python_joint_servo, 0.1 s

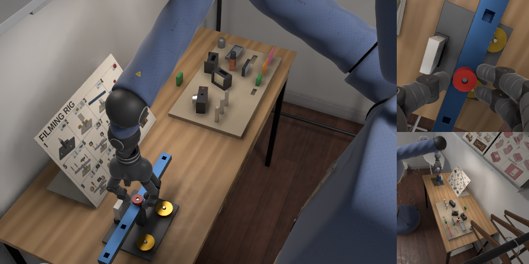R joints 111 1 -115 110 -60 12 -17, 588 171 147, 0 0 -100, -83 -56 0, 33, tips 0 -28 177, 15 27 178, -15 27 178. Torso joints 715. Base. Camera 21 590 1156, 43 -52 -73, -77 -64 0
arm.servo_j([1.932, 0.014, -2.005, 1.919, -1.055, 0.201, -0.294])
arm.gripper.move(0.033)
arm.move_thumb(0.000, -0.028, 0.177)
arm.move_index(0.015, 0.027, 0.178)
arm.move_middle(-0.015, 0.027, 0.178)
torso.move(0.715)
base.move(0.000, 0.000, 0.000)

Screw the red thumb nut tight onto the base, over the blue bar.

arm.servo_j([1.967, -0.002, -2.041, 1.925, -1.005, 0.219, -0.696])
arm.gripper.move(0.034)
arm.move_thumb(0.000, -0.029, 0.177)
torso.move(0.714)
